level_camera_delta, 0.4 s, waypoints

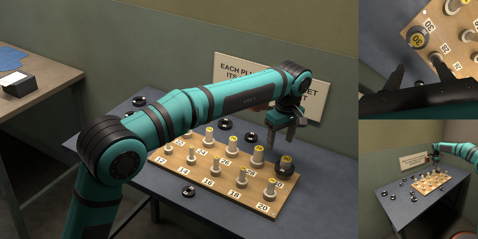R 313 732 915, 0 100 0, -88 0 -48, 67. Camera 830, 0 58 82, 100 0 0

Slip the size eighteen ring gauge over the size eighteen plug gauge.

R467519605500488500497
